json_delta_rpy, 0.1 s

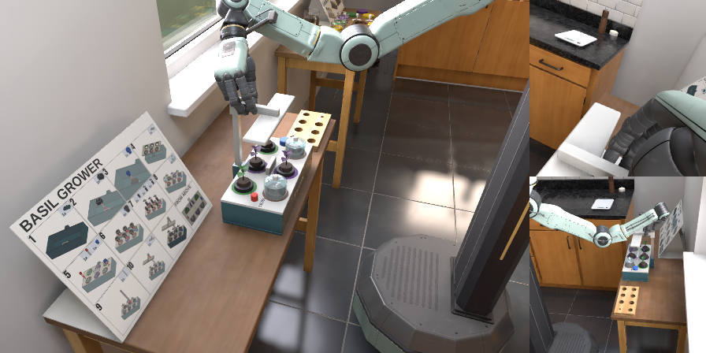R 620 328 261, -32 4 -95, -2 100 5, 13, tips 19 39 149, 30 71 150, 7 70 149, -13 45 71. Base. Camera 281 1179 730, 27 -75 -60, -94 -33 -1

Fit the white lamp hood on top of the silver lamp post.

{"arm": {"grip": 0.18, "thumb": {"thumb_x": 0.0, "thumb_y": -3.8, "thumb_z": 0.2}, "index": {"index_x": 0.0, "index_y": 4.3, "index_z": -0.2}, "middle": {"middle_x": 0.0, "middle_y": 4.3, "middle_z": -0.2}, "ring": {"ring_x": 0.0, "ring_y": 0.5, "ring_z": 2.0}}}
